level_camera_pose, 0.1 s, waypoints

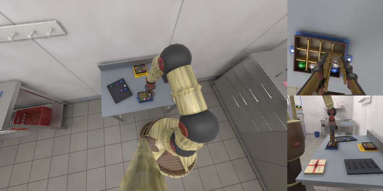R 59 932 386, 0 100 -1, 92 1 38, 23. Base. Camera 999, 0 93 36, 100 0 0
R515733346500600499592501538023 B500500500

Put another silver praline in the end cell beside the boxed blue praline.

R515735346501600499592500538021
